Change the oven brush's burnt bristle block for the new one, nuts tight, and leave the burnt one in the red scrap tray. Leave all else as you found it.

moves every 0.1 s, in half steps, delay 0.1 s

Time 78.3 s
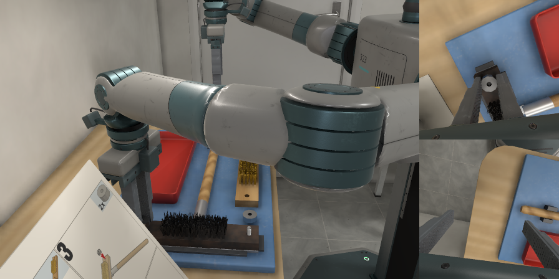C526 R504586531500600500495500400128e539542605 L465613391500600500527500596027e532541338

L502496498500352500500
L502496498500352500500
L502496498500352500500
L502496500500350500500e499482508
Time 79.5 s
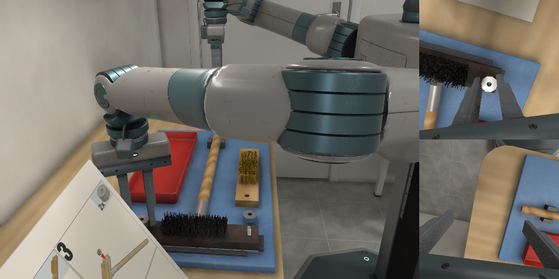C526 R504586531500600500495500400128e539542605 L465612391500600500406500467027e533534339

hold
hold
hold
L502490498500508500500
L502482498500518500500
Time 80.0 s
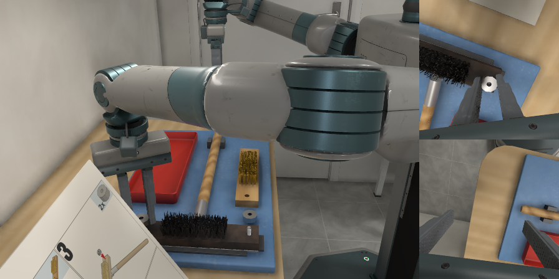C526 R504586531500600500495500400128e539542605 L465612391500600500407500463027e533534339

L502472498500530500500
L504466502500538500500
L505468523500544500500
L508474547500546500500
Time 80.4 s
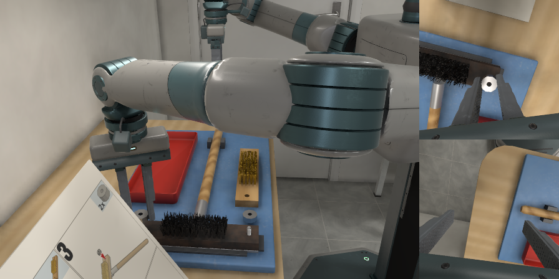C526 R504586531500600500495500400128e539542605 L465609391500600500403500475027e533533339

L511494576500548500500e475494541
L513512592500548500500
L512534584500550500500
L508548562500548500500
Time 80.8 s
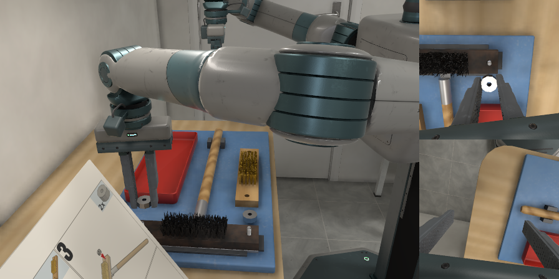C526 R504586531500600500495500400128e539542605 L466607400500600499400500499027e530531344

L506556535502548500500
L504556517502548500500
L503550506502542500500
L502540502502534502500
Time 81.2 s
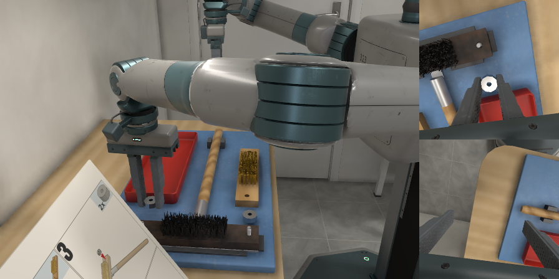C526 R504586531500600500495500400128e539542605 L467615408501600499403501525027e527536348

L502526500500522502500
hold
hold
L502498498500502500500
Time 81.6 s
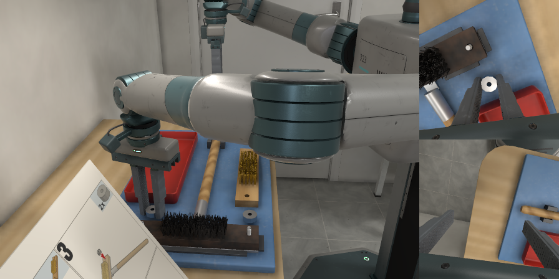C526 R504586531500600500495500400128e539542605 L467620408500600500408500539027e526539348

L502498498
hold
L502498498500500500518
hold
hold
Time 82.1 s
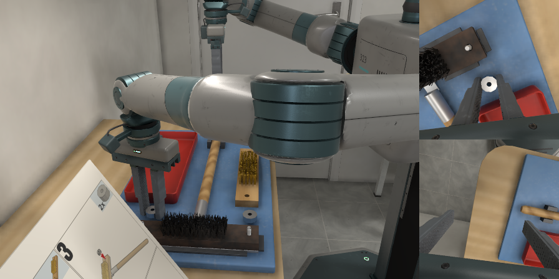C526 R504586531500600500495500400128e539542605 L467620408500600500408500540033e526539348

hold
L502496498
L502478498
L502458498
L502434498
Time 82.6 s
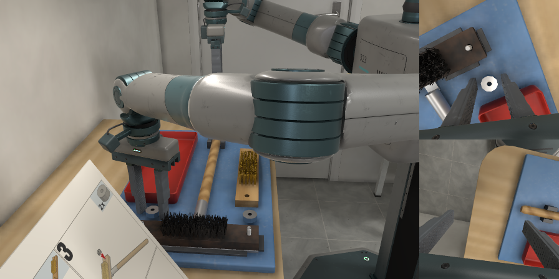C526 R504586531500600500495500400128e539542605 L467619408500600499408500540045e526539348

L506420497500504500500
L526424483500526500500
L551434466500552500523
L584454444500590500500
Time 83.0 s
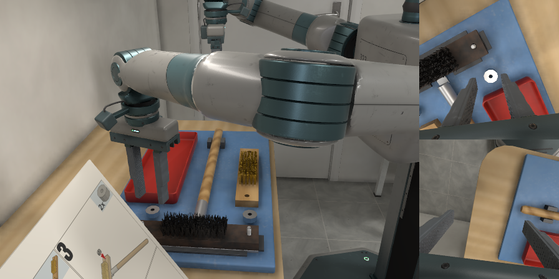C526 R504586531500600500495500400128e539542605 L469608407500600499411500545045e528534347

L608470427500620500500e573496402
L623486417500640498500e584508392
L628498415500646498500e590518392
L616512424500634498500
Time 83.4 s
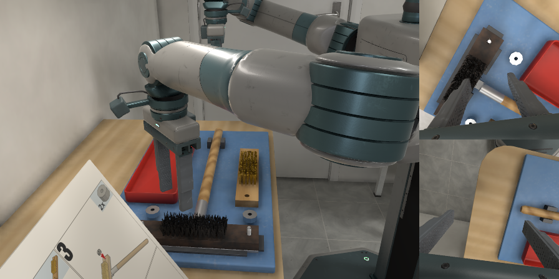C526 R504586531500600500495500400128e539542605 L484603397499600500452500588068e537532334

L596526439500610498500
L564548460500574498500
L537568478
L515572490
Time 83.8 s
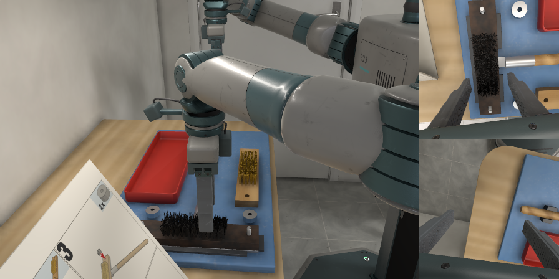C526 R504586531500600500495500400128e539542605 L498608388499600500507500600068e549537320

L506564497
L504540499
L504522500
hold
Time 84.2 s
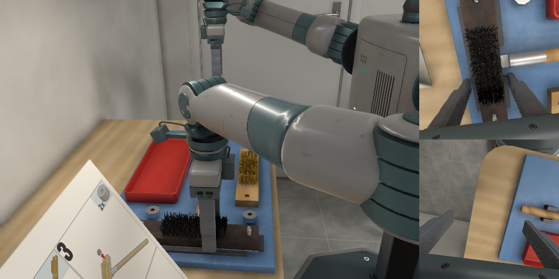C526 R504586531500600500495500400128e539542605 L499617387500600500511500599068e549542319

hold
hold
hold
L502498500500500500468
hold
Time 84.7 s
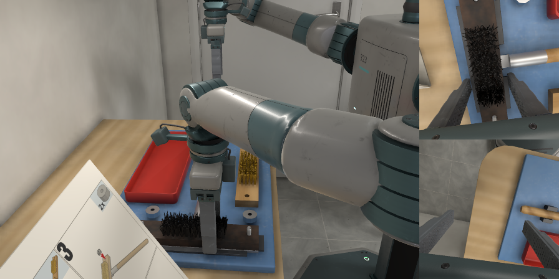C526 R504586531500600500495500400128e539542605 L499618387500600500511500599068e549543319

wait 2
L502496498
L502488498
L502476498
L502462500
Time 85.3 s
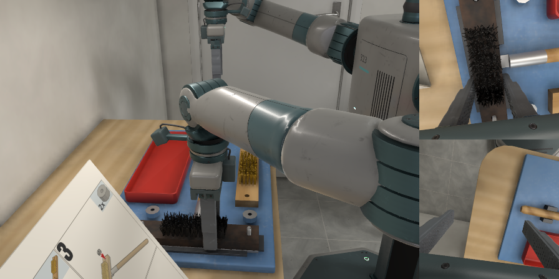C526 R504586531500600500495500400128e539542605 L499618387500600500511500599050e549543319

L502452500e501474504
L502444500e503466504
L500442504500504500500
L489442525500516500500
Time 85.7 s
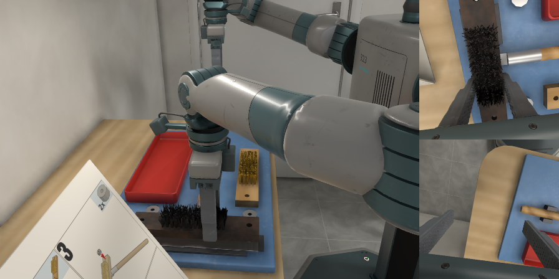C526 R504586531500600500495500400128e539542605 L499612387500600500511500599050e550540319

L475446551500534500500
L459456586500556502500
L446466612500576502500
L437476629500588502500
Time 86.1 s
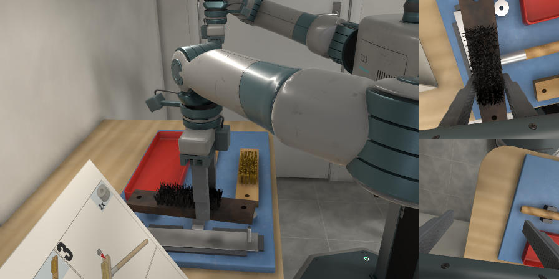C526 R504586531500600500495500400128e539542605 L496604393500600500525500597050e545535324

L435484637500594502500
L434490639502596502500e410502624
L434496639502596502500
L434498639502596502500
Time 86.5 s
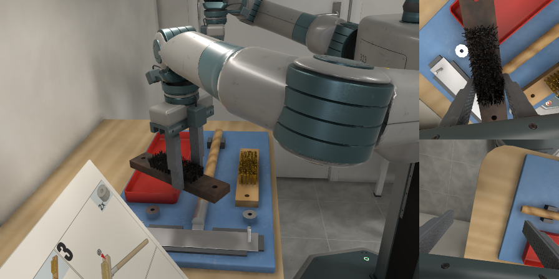C526 R504586531500600500495500400128e539542605 L486601413500600499566500575050e531534341

L434502639502596502500
L434510639502596502500
L435516633502594502500
L446520610502584502500
